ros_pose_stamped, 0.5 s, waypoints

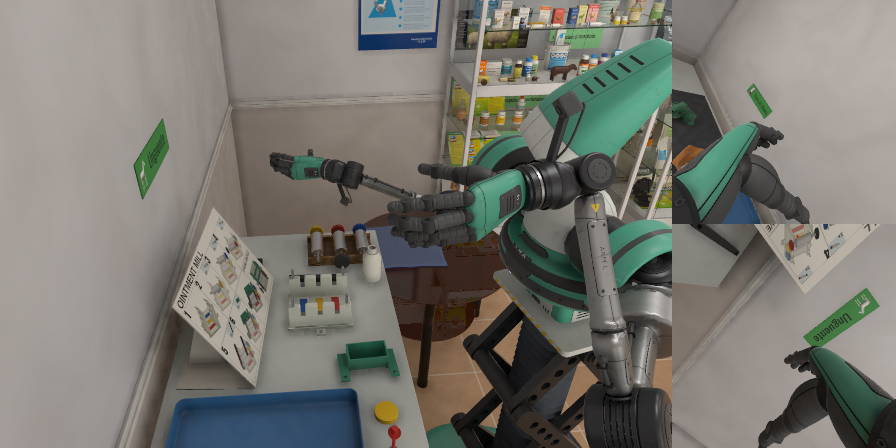R 465 -639 349, 15 -98 10, 98 14 -13, 96, tips 15 -12 123, 21 106 124, 4 106 125, -13 107 122, -28 104 102. L 459 194 672, 74 -66 -11, -66 -75 4, 96, tips 15 12 123, 21 -106 124, 4 -106 125, -13 -107 122, -28 -104 102. Base. Camera 708 724 986, -22 -82 -53, -96 27 -2
right_pose: {position: {x: 0.4650, y: -0.6389, z: 0.3487}, orientation: {x: 0.403, y: 0.537, z: -0.517, w: 0.532}}
right_gripper: {position: 0.0960}
right_thumb: {thumb_x: 0.0151, thumb_y: -0.0120, thumb_z: 0.1231}
right_index: {index_x: 0.0211, index_y: 0.1056, index_z: 0.1242}
right_middle: {middle_x: 0.0040, middle_y: 0.1063, middle_z: 0.1253}
right_ring: {ring_x: -0.0125, ring_y: 0.1067, ring_z: 0.1216}
right_little: {little_x: -0.0281, little_y: 0.1044, little_z: 0.1022}
left_pose: {position: {x: 0.4590, y: 0.1944, z: 0.6721}, orientation: {x: 0.701, y: -0.252, z: 0.619, w: 0.249}}
left_gripper: {position: 0.0960}
left_thumb: {thumb_x: 0.0150, thumb_y: 0.0120, thumb_z: 0.1231}
left_index: {index_x: 0.0211, index_y: -0.1056, index_z: 0.1242}
left_middle: {middle_x: 0.0040, middle_y: -0.1062, middle_z: 0.1253}
left_ring: {ring_x: -0.0126, ring_y: -0.1069, ring_z: 0.1215}
left_little: {little_x: -0.0281, little_y: -0.1044, little_z: 0.1022}
base: {forward: 0.0000, left: 0.0000, turn_left: 0.000}

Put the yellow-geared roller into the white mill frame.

right_pose: {position: {x: 0.4120, y: -0.6704, z: 0.2103}, orientation: {x: 0.671, y: 0.639, z: -0.224, w: 0.302}}
right_thumb: {thumb_x: 0.0149, thumb_y: -0.0120, thumb_z: 0.1231}
right_middle: {middle_x: 0.0039, middle_y: 0.1063, middle_z: 0.1253}
right_ring: {ring_x: -0.0126, ring_y: 0.1067, ring_z: 0.1216}
left_pose: {position: {x: 0.4588, y: 0.1943, z: 0.6722}, orientation: {x: 0.701, y: -0.252, z: 0.619, w: 0.249}}
base: {forward: 0.0001, left: 0.0000, turn_left: 0.000}
